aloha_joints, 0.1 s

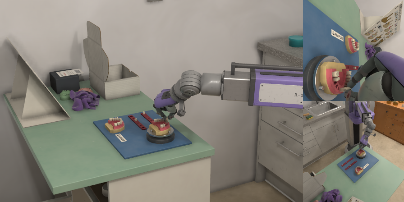R joints 18 92 64 -40 -60 12, 624 -305 93, -24 -49 -84, 87 -49 3, 0, tips 15 41 122, 19 57 121, 6 37 87, -9 31 78, -19 32 71. Torso joints 599. Base. Camera 889 1336 812, -12 -92 -37, -99 14 -2
[0.306, 1.601, 0.064, -0.696, -1.046, 0.204, 0.00, 0.015, 0.041, 0.122, 0.019, 0.057, 0.121, 0.006, 0.037, 0.087, -0.009, 0.031, 0.078, -0.019, 0.032, 0.071, 0.599, 0.000, 0.000, 0.000]

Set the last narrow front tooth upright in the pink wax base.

[0.306, 1.589, 0.064, -0.697, -1.038, 0.209, 0.00, 0.015, 0.049, 0.119, 0.019, 0.054, 0.120, 0.006, 0.036, 0.086, -0.009, 0.031, 0.078, -0.018, 0.032, 0.071, 0.599, 0.000, 0.000, 0.000]
